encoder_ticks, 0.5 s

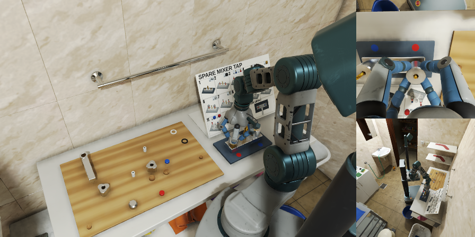R joints 111 -66 11 126 0 44 -58, 213 -376 92, 0 0 -100, 98 21 0, 36, tips 0 -27 158, 28 0 157, 0 29 157, -28 0 157. Torso joints 594. Base. Camera 55 463 916, 34 -66 -67, -88 -47 2
3316,1303,2171,3478,2049,2546,1384,36,0,-27,158,28,0,157,0,29,157,-28,0,157,594,0,0,2048

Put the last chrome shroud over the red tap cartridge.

3332,1284,2205,3478,2049,2509,1388,22,0,-23,156,22,0,155,0,23,155,-22,0,155,594,0,0,2048
